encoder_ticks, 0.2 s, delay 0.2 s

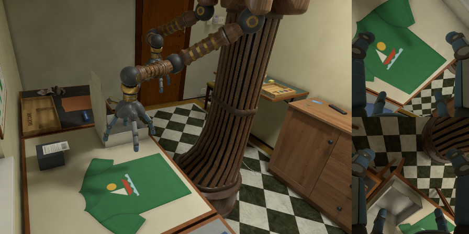R joints 57 62 -107 134 58 -98 -17, 446 -151 1015, 1 0 -100, -10 99 0, 195, tips 0 -110 179, 109 0 179, 0 109 179, -109 0 179. L joints -33 53 77 86 -52 -98 44, 723 349 970, 0 0 -100, 0 -100 0, 195, tips 0 110 179, 110 0 179, 0 -110 179, -110 0 179. Torso joints 504. Base. Camera 936 1260 1568, -38 -80 -47, -92 39 9
2697,2754,835,3575,2710,927,1856,195,0,-110,179,109,0,179,0,109,179,-109,0,179,1674,2653,2919,3026,1458,932,2551,195,0,110,179,110,0,179,0,-110,179,-110,0,179,504,0,0,2048

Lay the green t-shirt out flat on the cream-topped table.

2616,2774,813,3628,2722,929,1973,195,0,-110,179,109,0,179,0,109,179,-109,0,179,1674,2653,2919,3027,1458,932,2551,195,0,110,179,110,0,179,0,-110,179,-110,0,179,503,0,0,2048
